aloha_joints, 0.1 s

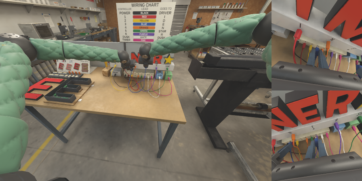R joints 115 20 -116 97 -111 63 -93, 904 31 1043, 64 -3 -77, -4 -100 1, 12. L joints 109 42 -114 102 -116 49 -99, 930 166 993, 65 -16 -75, 4 -97 24, 12. Torso joints 601. Base. Head 8 38. Camera 151 15 1372, 77 11 -63, 14 -99 0
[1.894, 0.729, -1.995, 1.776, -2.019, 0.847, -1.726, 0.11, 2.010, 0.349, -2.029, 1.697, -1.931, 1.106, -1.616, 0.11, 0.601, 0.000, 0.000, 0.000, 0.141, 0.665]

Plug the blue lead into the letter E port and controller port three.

[1.833, 0.710, -2.001, 1.751, -2.074, 0.802, -1.716, 0.00, 1.982, 0.344, -2.031, 1.657, -1.949, 1.059, -1.657, 0.00, 0.601, 0.000, 0.000, 0.000, 0.141, 0.665]
